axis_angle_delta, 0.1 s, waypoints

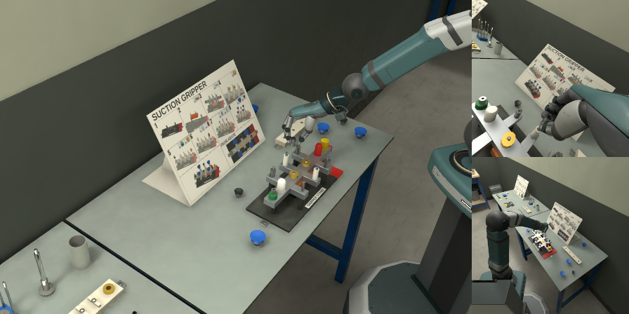R 539 -222 998, 23 9 -97, 74 -66 12, 6, tips 16 36 124, 24 57 126, 6 58 125. Base. Camera 1161 869 1906, -29 -73 -62, -94 34 5

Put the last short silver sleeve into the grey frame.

position: 0.8 7.3 -1.0; rotation: 0.07 0.13 0.99 3.6; gripper: 0.0; thumb: 0.2 1.4 -0.5; index: -0.2 -0.9 -0.4; middle: 0.0 -0.6 -0.3
base: 0.0 0.0 0.0
